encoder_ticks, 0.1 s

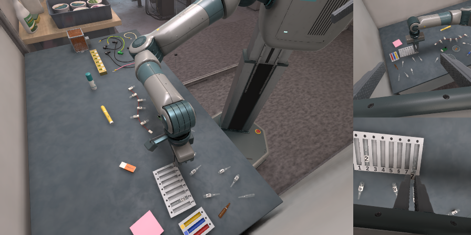R joints 46 54 -49 97 -113 96 -87, 578 -410 54, -1 1 -100, -86 -50 0, 10. L joints 159 20 -135 130 -3 5 -34, 462 -70 498, 29 -71 -64, -92 -39 1, 128. Torso joints 797. Camera 852 -386 652, -62 -7 -78, -14 99 2
2574,2661,1491,3155,766,3141,1057,10,3858,2276,511,3524,2011,2110,1659,128,797

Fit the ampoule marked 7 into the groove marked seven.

2589,2639,1477,3083,750,3118,980,7,3858,2276,511,3524,2011,2110,1659,128,797
